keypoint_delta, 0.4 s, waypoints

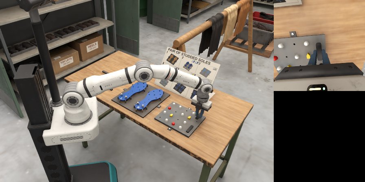R 389 981 1077, 1 100 1, 77 0 -64, 17. Base. Camera 1022, 0 59 80, 100 0 0

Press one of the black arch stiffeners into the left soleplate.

R430456543512499490486499511 B500500500
